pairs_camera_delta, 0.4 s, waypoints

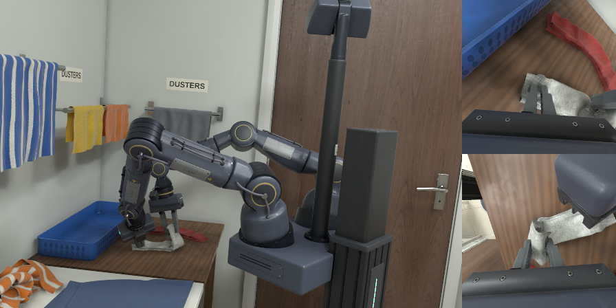R -209 266 1516, 18 98 10, -97 16 16, 26. L -316 308 1494, -4 68 73, 88 -33 35, 6. Base. Camera 552, 8 -99 -13

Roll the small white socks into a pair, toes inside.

R: position x=+19 y=-13 z=-4 rotation rx=+1.8 ry=-1.4 rz=+12.0 | L: position x=+1 y=+3 z=+1 rotation rx=-0.1 ry=+0.1 rz=-0.3 grip=+2 | base forward=+0 left=+0 turn_left=+0.0
